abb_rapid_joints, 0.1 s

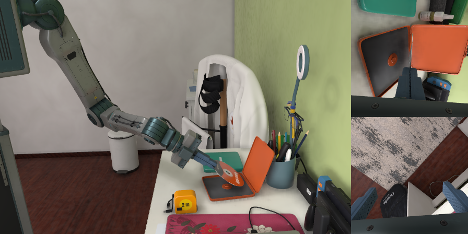R joints 45 0 65 0 -110 0, 725 -240 192, 0 0 -100, 0 100 0, 110. L joints -2 22 98 -22 -58 -33, 565 502 82, 61 56 -56, 41 38 83, 0. Torso joints 816. Camera 1123 -128 515, -72 63 -31, 67 74 -6
T_ROB_R: MoveAbsJ [45.5,0.0,64.7,-0.1,-110.1,0.0], vmax, fine, tool0;
T_ROB_R: g_MoveTo 110.0;
T_ROB_L: MoveAbsJ [-2.3,22.1,97.5,-22.4,-57.8,-32.8], vmax, fine, tool0;
T_ROB_L: g_MoveTo 0.2;
Set_torso [816.0];

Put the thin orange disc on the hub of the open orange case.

T_ROB_R: MoveAbsJ [45.5,0.0,64.8,-0.1,-110.2,0.0], vmax, fine, tool0;
T_ROB_L: MoveAbsJ [-1.4,21.8,95.9,-22.8,-56.7,-32.9], vmax, fine, tool0;
T_ROB_L: g_MoveTo 0.0;
